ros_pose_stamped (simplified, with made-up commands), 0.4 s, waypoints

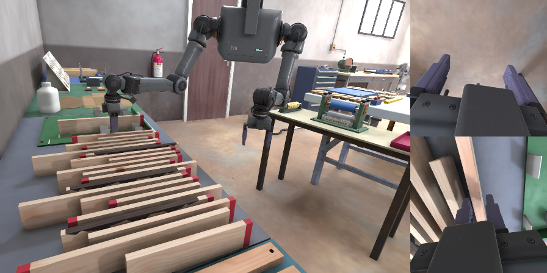R 449 -594 101, 0 -2 -100, -86 -50 0, 26. L 461 53 96, 0 0 -100, 0 -100 0, 94. Base. Camera 1475 -131 489, -93 -4 -35, -7 99 7
right_pose: {position: {x: 0.4494, y: -0.5943, z: 0.1011}, orientation: {x: 0.867, y: -0.498, z: 0.006, w: 0.006}}
right_gripper: {position: 0.0264}
left_pose: {position: {x: 0.4612, y: 0.0532, z: 0.0958}, orientation: {x: -1.000, y: 0.000, z: -0.001, w: 0.000}}
left_gripper: {position: 0.0940}
base: {forward: 0.0000, left: 0.0000, turn_left: 0.000}

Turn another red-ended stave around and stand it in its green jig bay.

right_pose: {position: {x: 0.4531, y: -0.5915, z: 0.0992}, orientation: {x: 0.867, y: -0.498, z: 0.001, w: 0.000}}
left_pose: {position: {x: 0.4605, y: 0.0530, z: 0.0956}, orientation: {x: -1.000, y: 0.000, z: 0.000, w: 0.000}}
base: {forward: 0.0001, left: 0.0001, turn_left: 0.000}
